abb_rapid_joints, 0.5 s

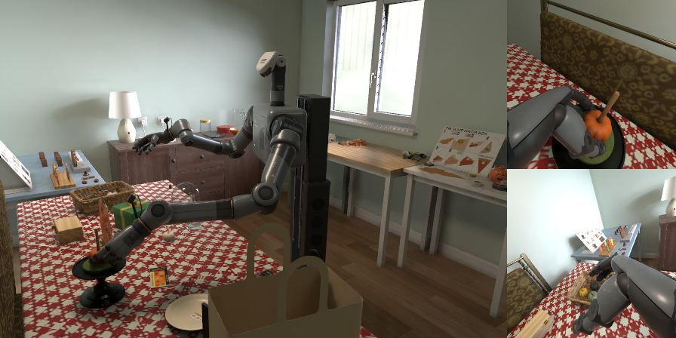R joints 11 46 -14 122 6 -68 116, 634 -286 307, 69 43 -58, 53 -85 0, 84, tips 17 -4 124, 28 96 125, 6 97 124, -17 97 121. L joints 24 41 -17 71 15 -40 109, 745 437 141, 67 -40 -63, -42 -90 14, 36, tips 17 -10 124, 26 -79 125, 6 -45 63, -14 -43 56. Torso joints 665. Base. Camera 552 1576 715, -24 -93 -27, -97 24 1
T_ROB_R: MoveAbsJ [11.1,45.9,-14.5,121.8,6.0,-67.7,115.9], vmax, fine, tool0;
T_ROB_R: g_MoveTo 83.7;
T_ROB_R: Set_thumb [16.6,-3.5,123.6];
T_ROB_R: Set_index [28.1,96.3,125.0];
T_ROB_R: Set_middle [5.6,97.0,124.5];
T_ROB_R: Set_ring [-17.0,96.7,121.2];
T_ROB_L: MoveAbsJ [24.1,40.7,-17.5,71.4,15.3,-39.6,108.6], vmax, fine, tool0;
T_ROB_L: g_MoveTo 35.5;
T_ROB_L: Set_thumb [16.6,-10.0,123.6];
T_ROB_L: Set_index [26.4,-78.8,124.7];
T_ROB_L: Set_middle [5.6,-45.3,63.2];
T_ROB_L: Set_ring [-13.6,-42.9,56.1];
Set_torso [665.0];
Set_base [0.0,0.0,0.0];

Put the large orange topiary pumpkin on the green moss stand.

T_ROB_R: g_MoveTo 83.5;
T_ROB_R: Set_thumb [16.8,-2.8,123.6];
T_ROB_R: Set_index [28.0,95.7,124.9];
T_ROB_R: Set_ring [-16.8,96.8,121.2];
T_ROB_L: MoveAbsJ [24.1,40.9,-17.4,71.4,15.5,-39.5,108.5], vmax, fine, tool0;
T_ROB_L: g_MoveTo 20.1;
T_ROB_L: Set_thumb [17.7,-24.0,122.6];
T_ROB_L: Set_index [25.5,-65.7,123.6];
T_ROB_L: Set_middle [5.6,-45.4,63.2];
T_ROB_L: Set_ring [-13.5,-42.9,56.0];
